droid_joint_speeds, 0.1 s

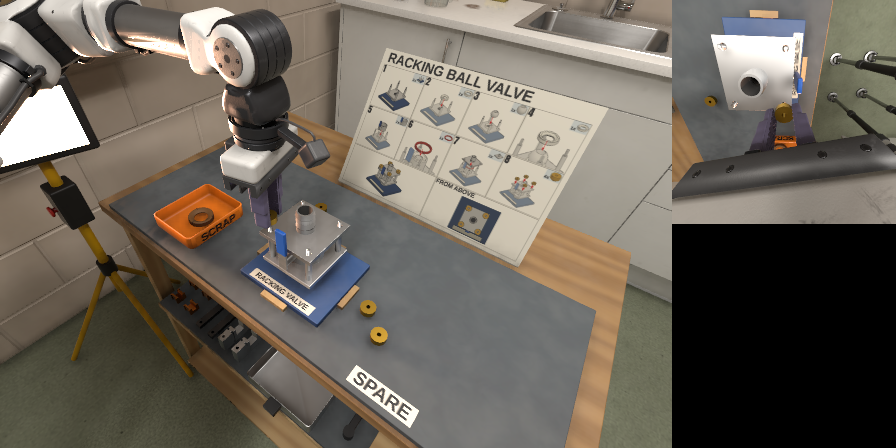R joints -32 107 75 122 67 93 -10, 562 -210 156, -1 0 -100, -99 -12 1, 23. Torso joints 508. Camera 263 -472 504, 65 33 -69, 49 -87 5

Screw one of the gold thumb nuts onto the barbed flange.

[0.01, -0.02, 0.05, 0.00, 0.04, -0.02, 0.01, 0.83, 0.000]
